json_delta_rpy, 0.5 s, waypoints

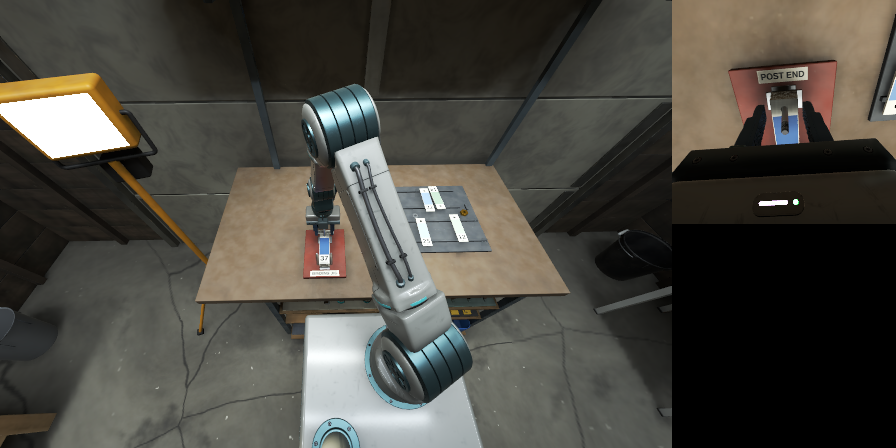R 494 178 67, 0 0 -100, 0 -100 0, 45. Base. Camera -3 148 795, 59 -2 -81, -3 -100 0

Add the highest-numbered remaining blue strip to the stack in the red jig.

{"arm": {"position": {"x": 12.1, "y": -7.1, "z": 47.3}, "rotation": {"roll": 0.0, "pitch": 0.0, "yaw": 6.4}}}
